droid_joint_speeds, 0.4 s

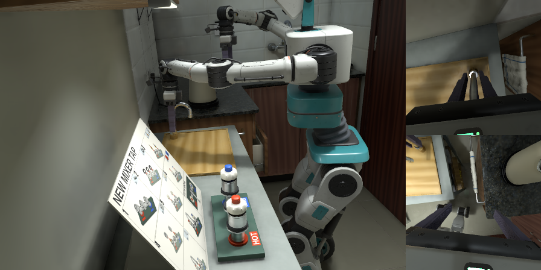R joints 121 53 -98 109 -67 100 -123, 400 -241 1070, 0 0 -100, 0 -100 0, 128. L joints 88 3 -87 45 84 -89 54, 611 55 898, 6 1 -100, 21 -98 0, 35. Torso joints 342. Base. Camera 188 1274 1367, 22 -90 -37, -98 -20 -9

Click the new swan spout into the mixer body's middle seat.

[0.00, 0.00, 0.00, 0.00, 0.00, 0.00, 0.00, 0.00, 0.00, 0.00, 0.00, 0.00, 0.00, 0.00, 0.00, 0.94, 0.000, 0.000, 0.000, 0.000]
